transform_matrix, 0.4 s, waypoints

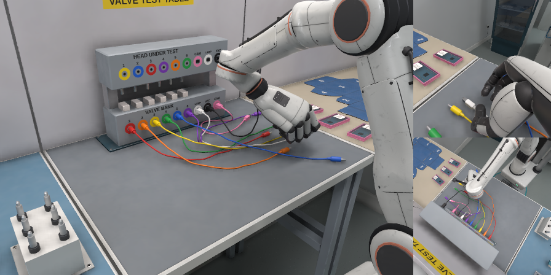R 553 -218 881, 20 -46 -86, -91 -41 1, 9, tips 24 45 154, 25 89 157, 9 62 106, -14 57 94, -30 55 84. Base. Camera -83 460 1312, 77 -45 -45, -50 -87 1
matrix: 0.362 -0.910 0.203 0.553 -0.784 -0.415 -0.462 -0.218 0.504 0.008 -0.864 0.881; gripper: 0.009; thumb: 0.024 0.045 0.154; index: 0.025 0.089 0.157; middle: 0.009 0.062 0.106; ring: -0.014 0.057 0.094; little: -0.030 0.055 0.084
base: 0.000 0.000 0.000

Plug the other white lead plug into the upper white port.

matrix: 0.363 -0.909 0.204 0.564 -0.784 -0.416 -0.461 -0.236 0.504 0.008 -0.864 0.851; gripper: 0.001; thumb: 0.024 0.050 0.154; index: 0.026 0.083 0.157; ring: -0.014 0.058 0.093
